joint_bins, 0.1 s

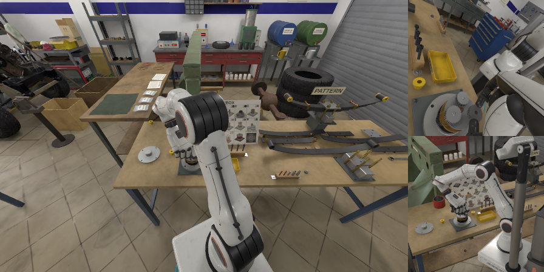R joints -5 26 94 -46 118 131, 504 -2 104, 1 1 -100, -96 -26 -1, 15, tips 24 40 154, 25 90 156, 9 64 89, -14 61 79, -31 60 72. Torso joints 508. Base. Camera 17 121 720, 66 -31 -69, -42 -91 0

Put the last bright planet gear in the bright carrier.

128 128 128 128 128 128 1 128 128 128 128 128 128 128 128 128 128 128 128 128 128 128 128 128 128 128
